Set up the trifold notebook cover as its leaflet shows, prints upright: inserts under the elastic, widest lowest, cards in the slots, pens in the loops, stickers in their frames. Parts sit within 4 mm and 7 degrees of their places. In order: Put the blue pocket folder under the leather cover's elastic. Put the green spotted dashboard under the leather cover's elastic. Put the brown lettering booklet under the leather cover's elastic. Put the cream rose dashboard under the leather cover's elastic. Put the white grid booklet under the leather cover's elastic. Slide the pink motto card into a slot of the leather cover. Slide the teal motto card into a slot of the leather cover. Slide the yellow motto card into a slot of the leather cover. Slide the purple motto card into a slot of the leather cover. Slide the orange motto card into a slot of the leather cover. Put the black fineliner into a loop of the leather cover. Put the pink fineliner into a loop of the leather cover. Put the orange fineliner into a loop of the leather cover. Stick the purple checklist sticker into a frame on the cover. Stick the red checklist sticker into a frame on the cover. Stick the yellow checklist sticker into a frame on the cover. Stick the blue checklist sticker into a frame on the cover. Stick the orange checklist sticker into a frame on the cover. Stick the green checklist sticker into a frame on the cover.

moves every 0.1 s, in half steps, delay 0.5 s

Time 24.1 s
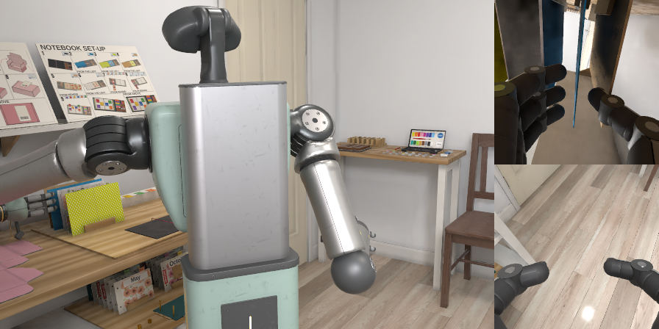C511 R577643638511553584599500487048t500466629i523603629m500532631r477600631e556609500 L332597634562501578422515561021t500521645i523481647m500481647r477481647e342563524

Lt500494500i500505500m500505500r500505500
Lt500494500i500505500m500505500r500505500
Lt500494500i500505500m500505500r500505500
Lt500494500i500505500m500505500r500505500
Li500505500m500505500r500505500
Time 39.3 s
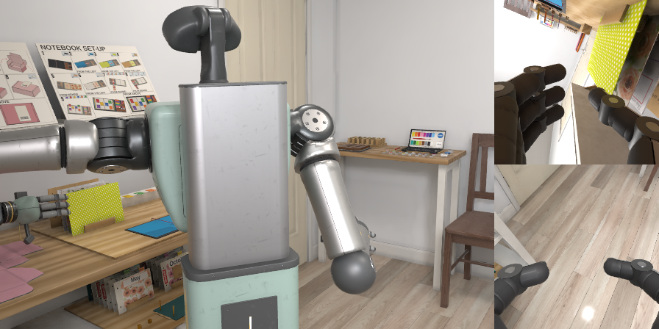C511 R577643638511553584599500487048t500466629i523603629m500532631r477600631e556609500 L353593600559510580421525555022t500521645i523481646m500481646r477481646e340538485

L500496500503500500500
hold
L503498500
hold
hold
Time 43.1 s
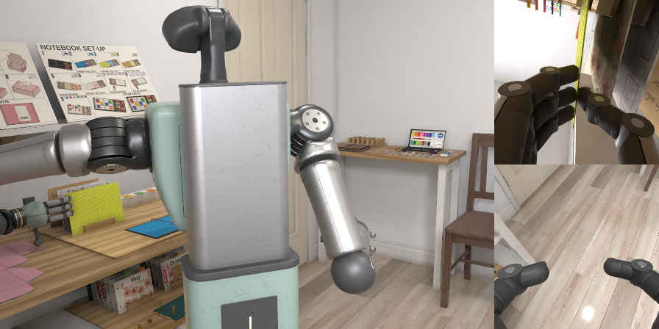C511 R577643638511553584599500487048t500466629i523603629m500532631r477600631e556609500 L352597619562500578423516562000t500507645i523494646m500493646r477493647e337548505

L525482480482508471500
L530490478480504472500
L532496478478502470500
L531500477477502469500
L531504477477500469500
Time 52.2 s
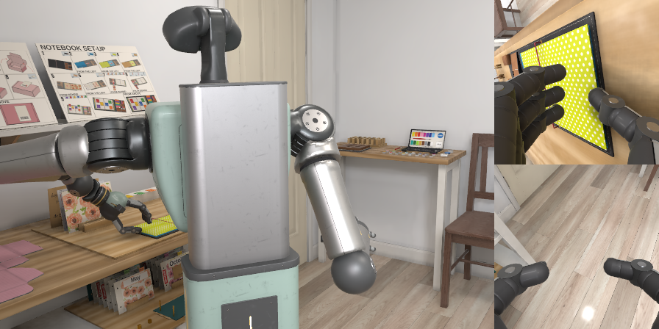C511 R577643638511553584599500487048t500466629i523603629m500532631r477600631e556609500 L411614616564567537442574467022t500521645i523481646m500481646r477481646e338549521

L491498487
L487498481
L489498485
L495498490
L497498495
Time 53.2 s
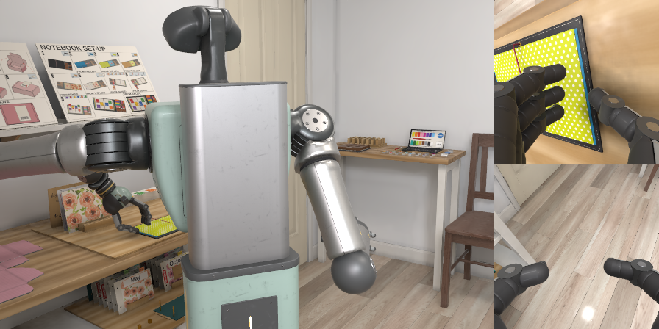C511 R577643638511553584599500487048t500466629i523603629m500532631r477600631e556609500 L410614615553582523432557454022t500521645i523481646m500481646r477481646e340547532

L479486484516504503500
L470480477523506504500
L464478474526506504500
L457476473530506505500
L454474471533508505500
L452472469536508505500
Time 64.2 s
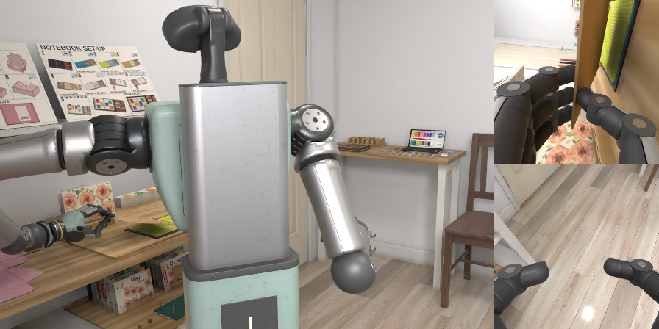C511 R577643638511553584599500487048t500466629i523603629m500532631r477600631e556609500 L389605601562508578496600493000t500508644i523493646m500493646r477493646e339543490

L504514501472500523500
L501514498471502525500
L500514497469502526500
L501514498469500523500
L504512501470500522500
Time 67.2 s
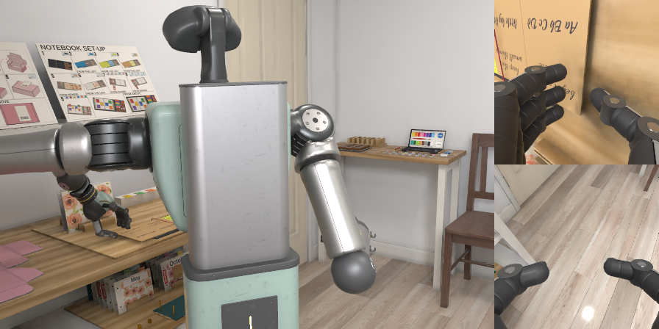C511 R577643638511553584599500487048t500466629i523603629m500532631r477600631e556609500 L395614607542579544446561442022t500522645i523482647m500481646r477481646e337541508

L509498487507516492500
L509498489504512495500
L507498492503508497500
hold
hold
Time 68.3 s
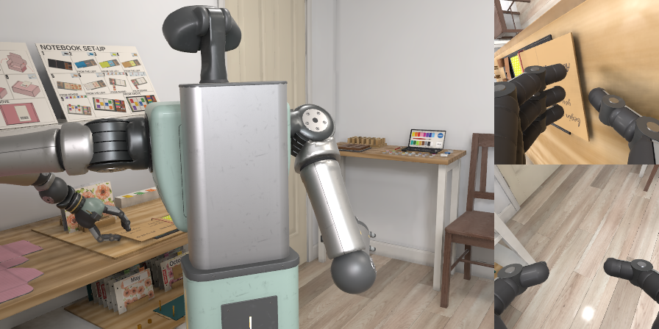C511 R577643638511553584599500487048t500466629i523603629m500532631r477600631e556609500 L398614599565567537442575467022t500521645i523481647m500481646r477481646e337541502

L518498516
L517494517
L516490519
L517492520
L519496521
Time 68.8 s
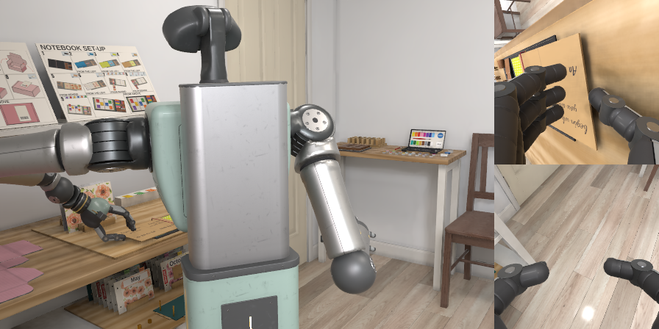C511 R577643638511553584599500487048t500466629i523603629m500532631r477600631e556609500 L403614603565567537442575467022t500521645i523481647m500481646r477481646e337543506

L520498523e501498533
L520498523t500499500e502498531
L520498523
L518500519
L515498516
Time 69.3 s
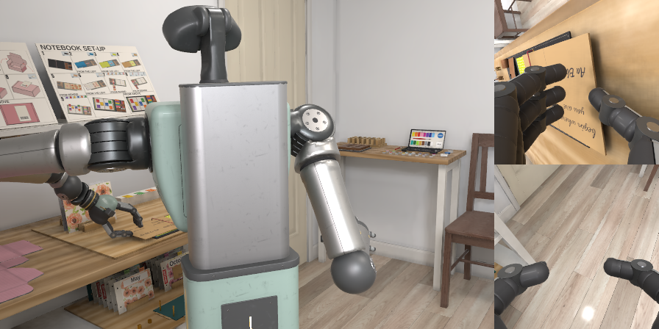C511 R577643638511553584599500487048t500466629i523603629m500532631r477600631e556609500 L407613608565567537442575467022t500521645i523481647m500481646r477481646e337544513

L511498509499500502500
L508498507
L508498507499500502500
L506498505492500506500
L506498505483500514500
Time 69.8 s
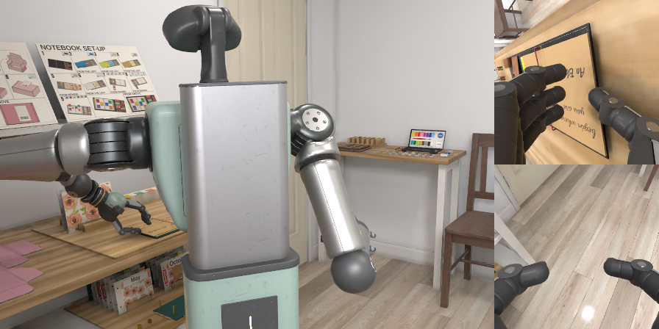C511 R577643638511553584599500487048t500466629i523603629m500532631r477600631e556609500 L412613614565567537442575467021t500521645i523481647m500481646r477481646e338545520

L506498505480500517500
L505498504480500517500
L498498496488500511500
L493498486496500505500
L490498481
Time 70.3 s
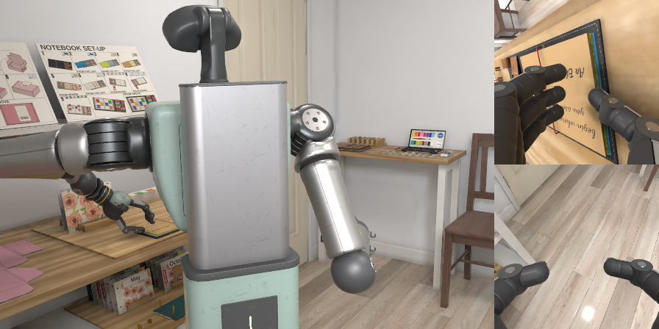C511 R577643638511553584599500487048t500466629i523603629m500532631r477600631e556609500 L414613616562571533440571463021t500521645i523481647m500481646r477481646e339544527

L491498487
L495500490
L497500492
hold
hold
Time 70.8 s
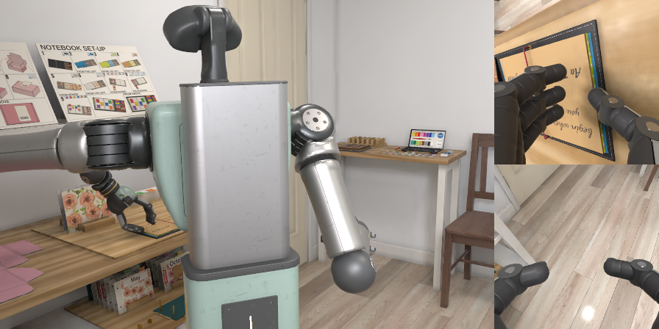C511 R577643638511553584599500487048t500466629i523603629m500532631r477600631e556609500 L413613615555580525433560455021t500520645i523481647m500481646r477481646e340542531

hold
L488492492507502501500
L476486485516504503500
L464480477524506505500
L457476473530506505500
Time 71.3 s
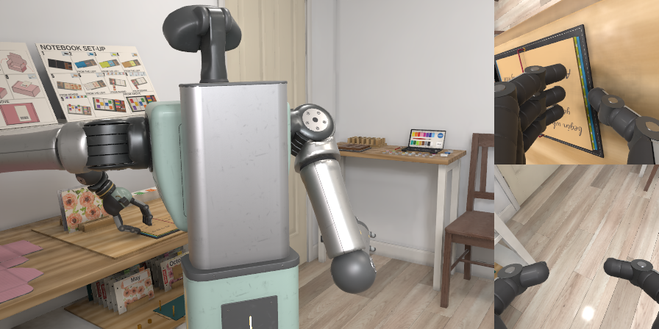C511 R577643638511553584599500487048t500466629i523603629m500532631r477600631e556609500 L412614614555580525433560456021t500520645i523481647m500481646r477481646e339542530

L451474471534506506500
L447474470536508507500
L445472468537508506500
L445472471537508506500
L445474471537508506500
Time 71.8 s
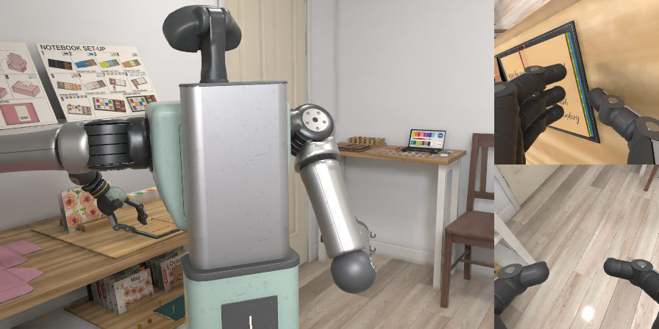C511 R577643638511553584599500487048t500466629i523603629m500532631r477600631e556609500 L405610610554577534430563466021t500520645i523481647m500481646r477481646e337541516

L444474473537508506500
L444476476536508507500e521490430
L443478483536506507500e517496441
L443480490539506507500
L444482491539508507500
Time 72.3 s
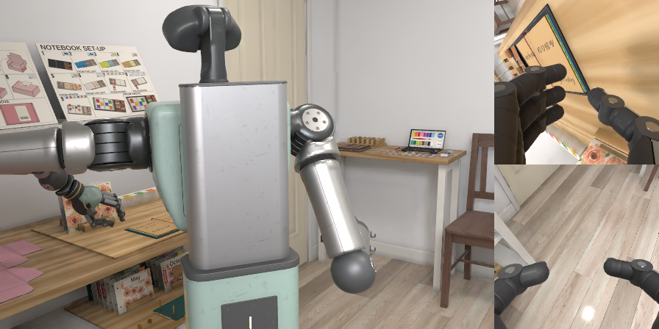C511 R577643638511553584599500487048t500466629i523603629m500532631r477600631e556609500 L390603603552566554424565494021t500520645i523481647m500481646r477481646e339536489

L444486497537508506500
L442488503537508506500
L441490510536508507500
L442492516536506507500
L442494518537506506500
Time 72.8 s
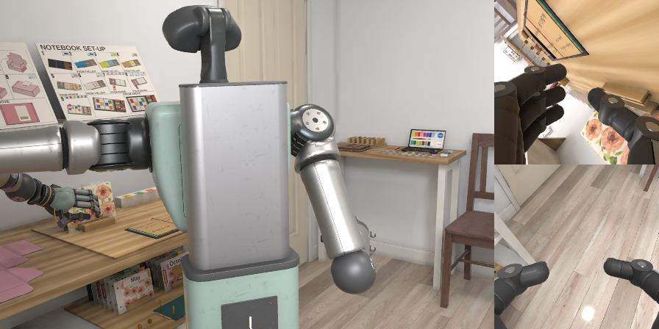C511 R577643638511553584599500487048t500466629i523603629m500532631r477600631e556609500 L374597598553547570421557521021t500520645i523481647m500481646r477481646e344534474

L443496520537508506500
L442496521536508507500
L443496522536506507500
L457496516529504506500
L471496512523504504500
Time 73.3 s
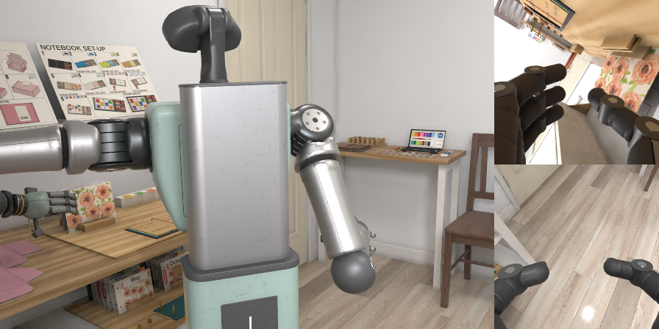C511 R577643638511553584599500487048t500466629i523603629m500532631r477600631e556609500 L358594601556525579420540545021t500520645i523481647m500481646r477481646e342536479

L483494507514502502500
L492496503510502501500
hold
hold
hold
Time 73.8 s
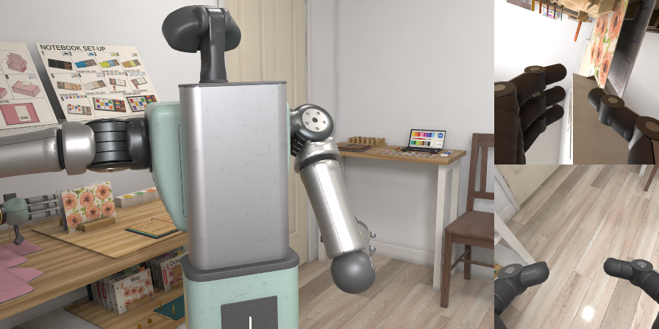C511 R576643638511553584599500487048t500466629i523603629m500532631r477600631e556609500 L343593606561504579422519559021t500520645i523481647m500481646r477481646e338543496

L501496498
L502498504
L506506526
L512514550500500503500
L514518560
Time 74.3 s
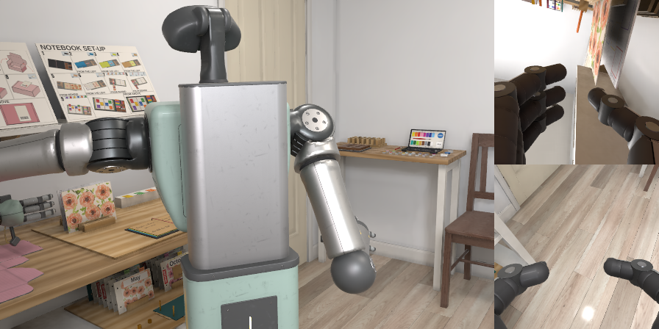C511 R577643638511553584599500487048t500466629i523603629m500532631r477600631e556609500 L341593607562500578423515561021t500520645i523481647m500481646r477481646e337545500

L514514560502498501500
L518510550
L521504537
L520498528
L520498523
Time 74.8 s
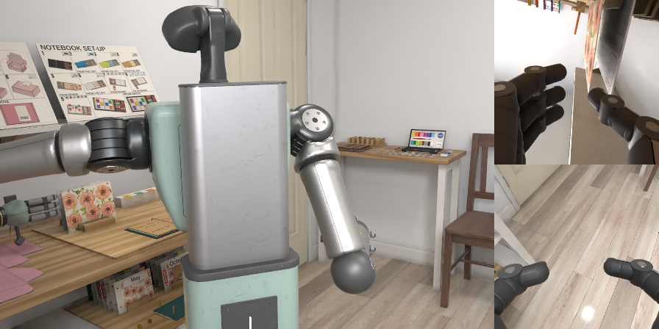C511 R577643638511553584599500487048t500466629i523603629m500532631r477600631e556609500 L343595616562500578422514562021t500520645i523481647m500481646r477481646e337549507

L512498513
Lt500502501
Lt500504501
L504498501t500501501i500502500m500501500r500501500
Lt500497501i500505500m500504500r500504500
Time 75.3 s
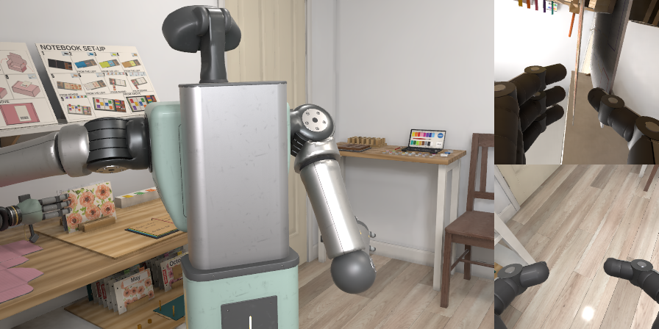C511 R577643638511553584599500487048t500466629i523603629m500532631r477600631e556609500 L347597626562500579422514561019t500519644i523481647m500481646r477481646e338551514

Li500505500
Lt500496501i500505500m500504501r500504501
Lt500496500i500505500m500504500r500504500
Lt500495500i500505500m500505500r500505500
Lt500495500i500505500m500505500r500506500
Lt500495500i500506500m500505500r500505500
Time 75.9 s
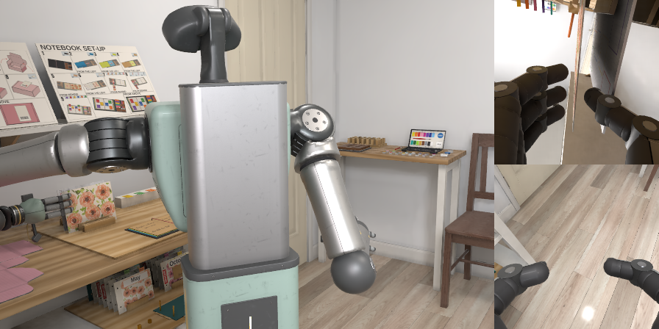C511 R577643638511553584599500487048t500466629i523603629m500532631r477600631e556609500 L348597627561500579422514561013t500515645i523485647m500484646r477483646e338551515

Lt500495500i500506500m500505500r500505500
Li500501500m500505500r500506500
Lt500498499i500503499m500501500r500501500
Lt500492496i500506497m500504498r500503498
Lt500486492i500510495m500506496r500506496
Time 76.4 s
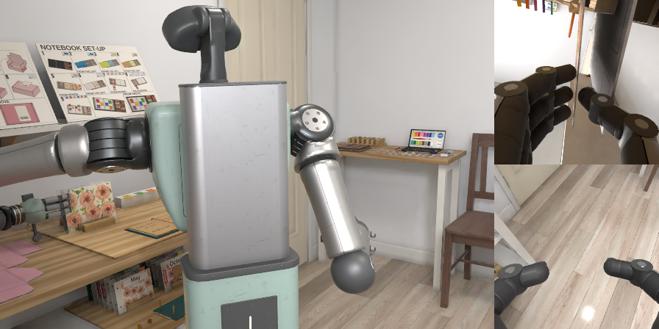C511 R577643638511553584599500487048t500466629i523603629m500532631r477600631e556609500 L348597627561500579422514561001t500509645i523491647m500490647r477490647e338551515

Lt500485492i500510495m500508496r500507496
Lt500485492i500510496r500507497
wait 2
L499476502500508500500e500494513
L497456503500516497500
L503448500497518492500
L509456492492516485500
L516462487489514480500
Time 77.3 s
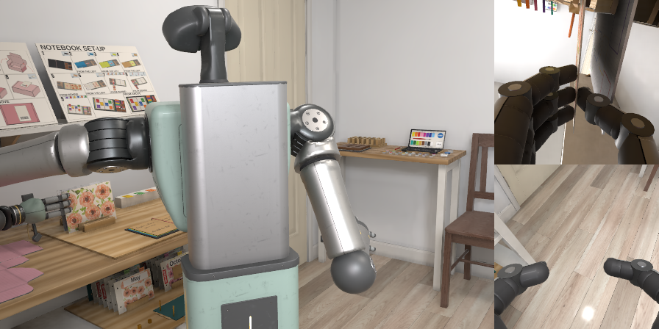C511 R577643638511553584599500487048t500466629i523603629m500532631r477600631e556609500 L348597627562500579422514561000t500507644i523493647m500493646r477493646e338551515

L520472483485510474500
L524482481482506471500
L528492480481504470500
L532498478478504470500
L532502475477502469500
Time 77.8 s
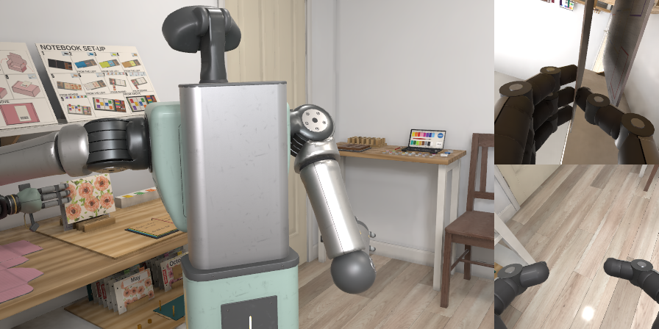C511 R577643638511553584599500487048t500466629i523603629m500532631r477600631e556609500 L349587627571497570432523570000t500507644i523494647m500493646r477492646e338551517

L534502473475500471500
L535504475475500471500
L538508475474500472500
L539512473474500472500
L540512472474498475500
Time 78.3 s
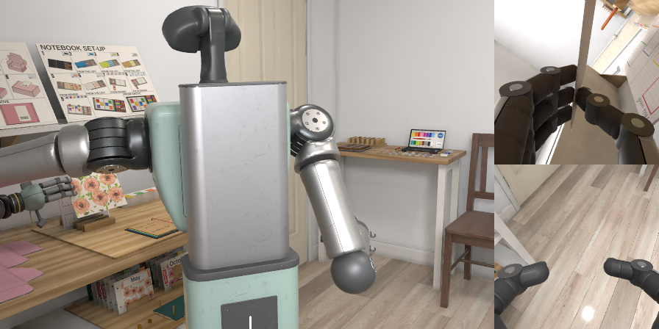C511 R577643638511553584599500487048t500466629i523603629m500532631r477600631e556609500 L355584621573490568446553566000t500507644i523494647m500493646r477492646e338551510

L543516471473498476500
L545518470470498477500
L546522468469496478500
L549524468470496479500
L550524469470496479500
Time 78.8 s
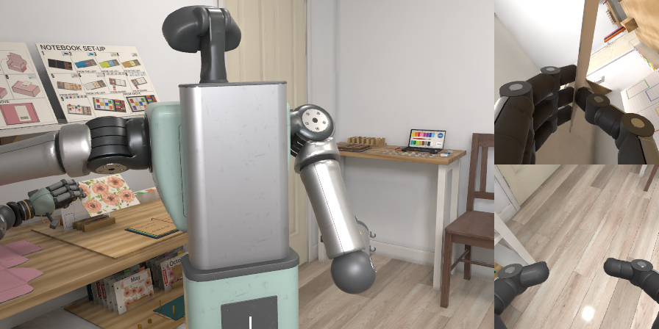C511 R577643638511553584599500487048t500466629i523603629m500532631r477600631e556609500 L365587615569487571465580549000t500507644i523494647m500493646r477492646e338548502

L549526471469496481500
L550528469469498481500
L541522474473498485500
L529514482481498489500
L519508487488498492500
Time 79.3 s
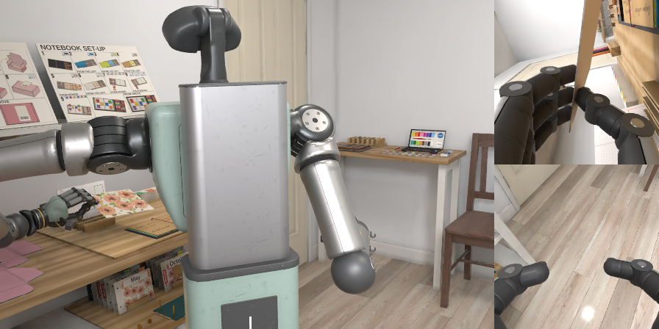C511 R577643638511553584599500487048t500466629i523603629m500532631r477600631e556609500 L377594607564493576482596523000t500507644i523494647m500493646r477492646e338544493

L512504492493500496500
L507502495t500486493r500509496
hold
hold
hold
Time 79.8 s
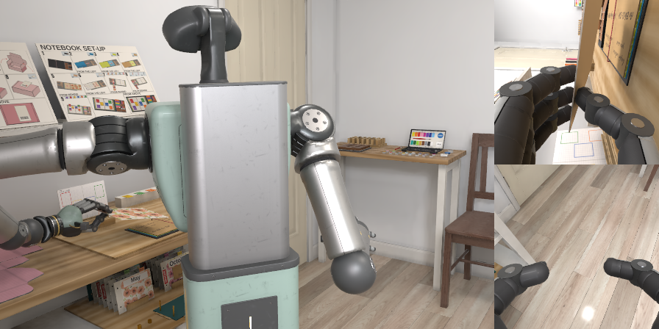C511 R577643638511553584599500487048t500466629i523603629m500532631r477600631e556609500 L387600600562503579497600499000t500507644i523494647m500493646r477492646e339542489

L506508508495500503500
L511520515488500505500
L511526518485502505500
L514524517486502507500
L517518523488500508500
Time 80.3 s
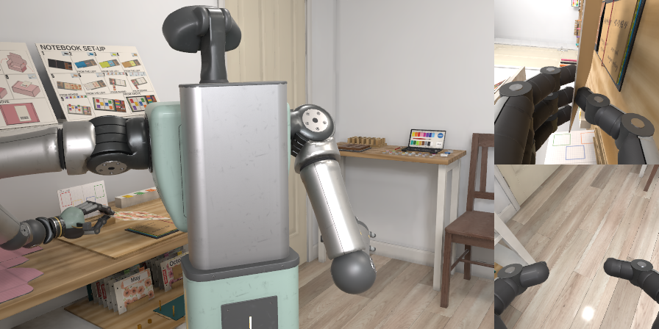C511 R577643638511553584599500487048t500466629i523603629m500532631r477600631e556609500 L388601600562504578497600497000t500507644i523494647m500493646r477492646e339541489

L522512524487500509500
L515512516481502516500
L507514504476502522500
L501514498472502526500
L503514497471502528500
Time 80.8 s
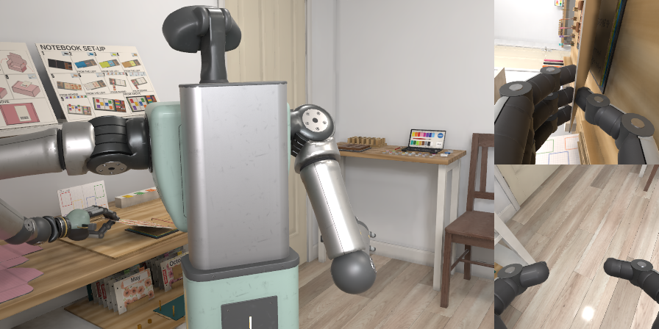C511 R577643638511553584599500487048t500466629i523603629m500532631r477600631e556609500 L391607605562516577492599485000t500507644i523494647m500493646r477492646e338543492

L503514497471502528500
L501514498471500525500
L506512502475500523500r500507497
L509510508479502519500
L514506515488502511500
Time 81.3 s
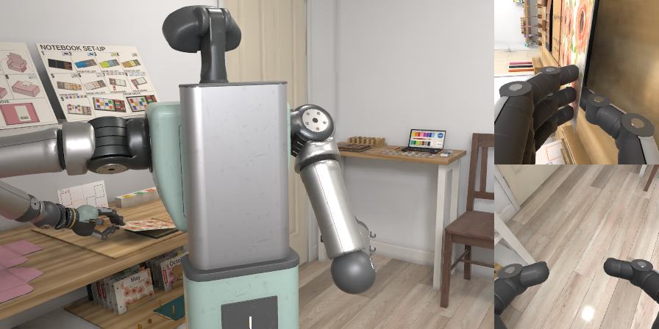C511 R577643638511553584599500487048t500466629i523603629m500532631r477600631e556609500 L393612607557544569473590465000t500508645i523494647m500493646r477493646e338541492

L517502517495500506500t500481490i500509496m500506498r500506498e495504536
L514500512e497498524
hold
hold
hold
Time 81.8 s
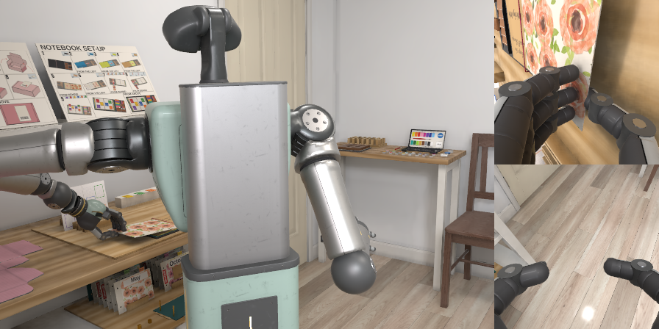C511 R577643638511553584599500487048t500466629i523603629m500532631r477600631e556609500 L394615608548565559459576449001t500511646i523493647m500493646r477493646e337541499

L503500500489500506500t500485493i500507498m500504499r500505499
L503498500483500514500t500495498i500502499m500502499r500502499
L506498500480502517500t500500499i500499500m500499500r500500499
L506498500478502516500t500499499r500499500
L504496501481500516500t500499499i500499500m500499500r500499500
L504496501484500513500r500499500
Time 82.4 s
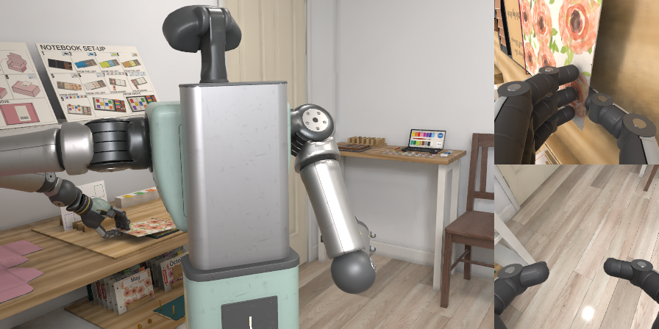C511 R577643638511553584599500487048t500466629i523603629m500532631r477600631e556609500 L395615610547566558458575448001t500511646i523493647m500493646r477492646e337541502

L504498501488500511500t500500499i500498500m500498500r500498500
L503498500491500508500t500503498i500494499m500493500r500493500
L498498496496504502500t500506497i500490499m500488500r500488500
L494498489503506497500t500506497i500491499r500491500
L493496483509510492500t500503499i500495500m500495500r500496500
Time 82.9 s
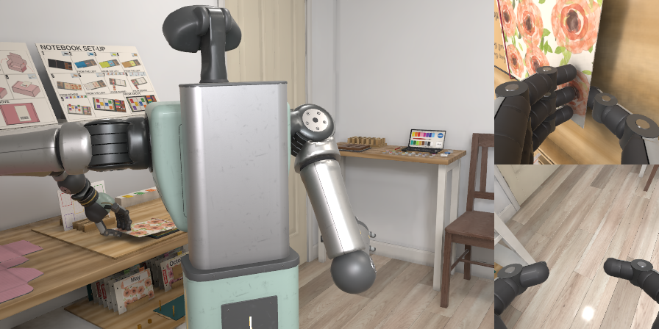C511 R577643638511553584599500487048t500466629i523603629m500532631r477600631e556609500 L396615610537580546449560438008t500516647i523490647m500490646r477490646e337540512

L497496479512516489500i500499500m500501500
L503494479513520488500t500499500m500502500r500501500
L508496478512524486500
L512496476512526486500t500499500
L514496478512526486500
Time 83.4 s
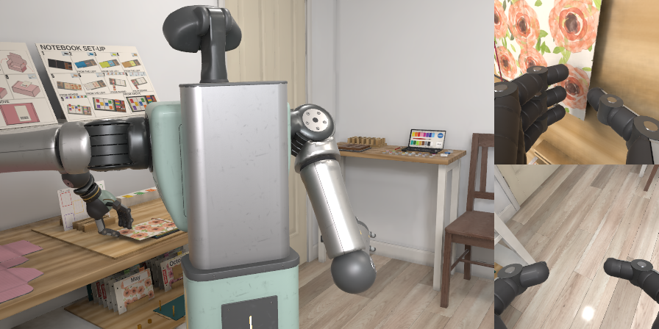C511 R577643638511553584599500487048t500466629i523603629m500532631r477600631e556609500 L395614609537582543446557437024t500521645i523481646m500480646r477480646e337540511

L514496481509522489500
L512496486507516492500
L508498491502510494500
L505498494501506496500
L504498495501504498500
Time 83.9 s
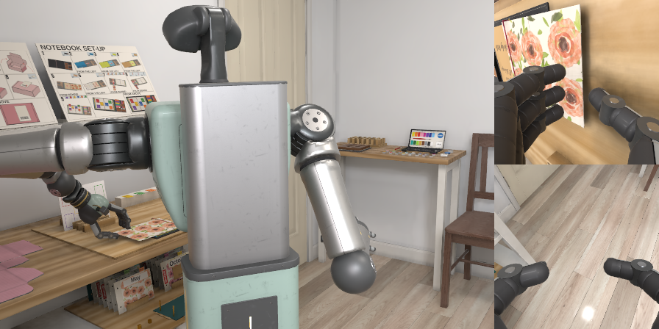C511 R577643638511553584599500487048t500466629i523603629m500532631r477600631e556609500 L397614603556572541442569456022t500521645i523481646m500481646r477481646e337540503

hold
hold
L507500504
L513502506
L515502507
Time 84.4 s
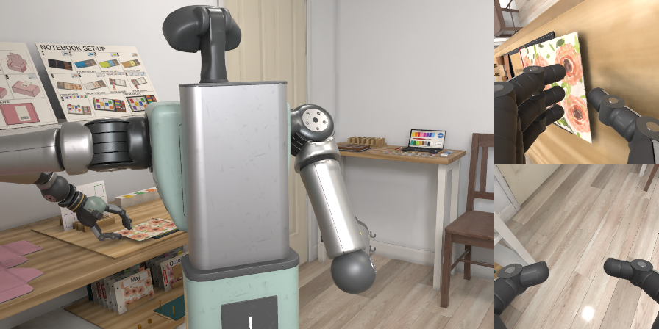C511 R577643638511553584599500487048t500466629i523603629m500532631r477600631e556609500 L399613601565567537442574466022t500521645i523481646m500481646r477481646e337541503

L516500509
L516500512
L517498514
L517494517
L518490519
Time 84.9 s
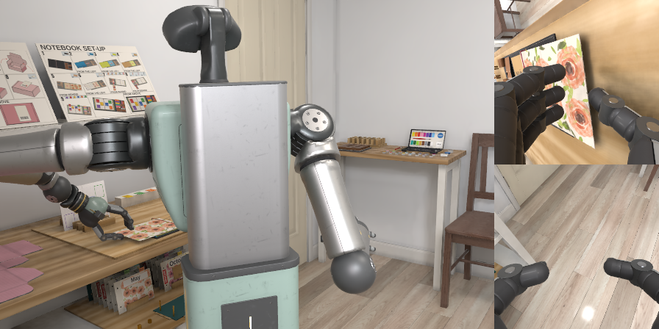C511 R577643638511553584599500487048t500466629i523603629m500532631r477600631e556609500 L401614602565567537442574467022t500521645i523481646m500481646r477481646e337541505

L520492520
L523496522
L524498524e501496535
L524498524e502498534
L523496525
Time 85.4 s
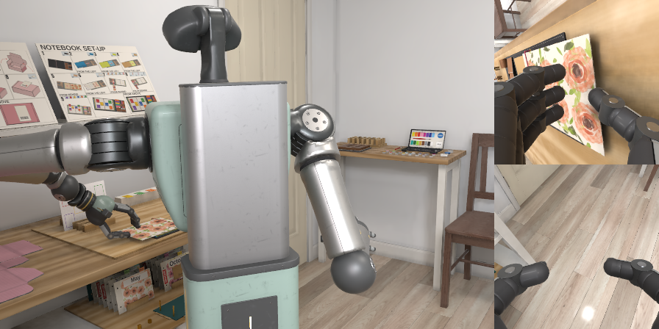C511 R577643638511553584599500487048t500466629i523603629m500532631r477600631e556609500 L405613606565567537442574467022t500521645i523481646m500481646r477481646e337542510

L523498522
L515498516
L511498509
L508498507
L508498507499500502500
